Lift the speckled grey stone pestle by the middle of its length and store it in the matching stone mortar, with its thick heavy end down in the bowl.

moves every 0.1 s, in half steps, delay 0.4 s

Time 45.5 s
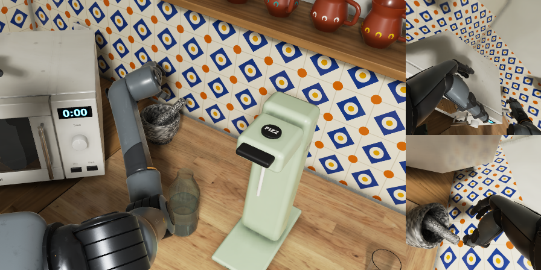C539 R480678517548573548447481582054t517511623i527582624m506582625r484582621e484678394 L389628458578540549560474425096t517513622i529394624m506393625r482393621e312650363

hold
hold
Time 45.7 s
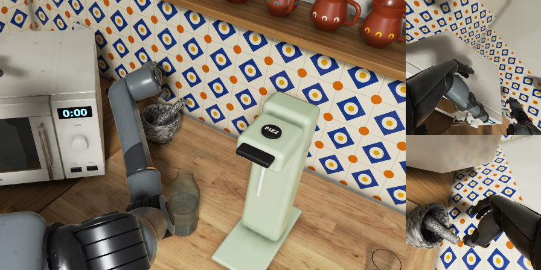C539 R480678517548573548447480582054t517511623i527582624m506582625r484582621e484678394 L389628458578540549560474425096t517513622i529394624m506393625r482393621e312650363

hold
hold
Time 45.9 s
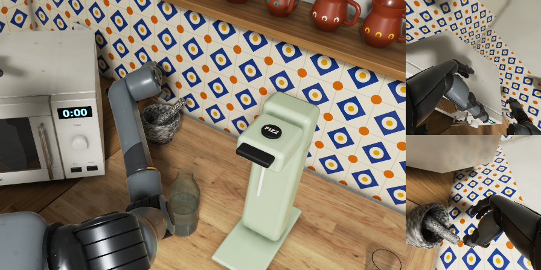C539 R480678517548573548447480582054t517511623i527582624m506582625r484582621e484678394 L389628458578540549560474425096t517513622i529394624m506393625r482393621e312650363

hold
hold
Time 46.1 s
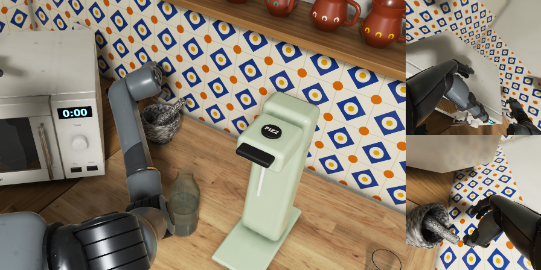C539 R480678517548573548447480582054t517511623i527582624m506582625r484582621e484678394 L389628458578540549560474425096t517513622i529394624m506393625r482393621e312650363

hold
hold
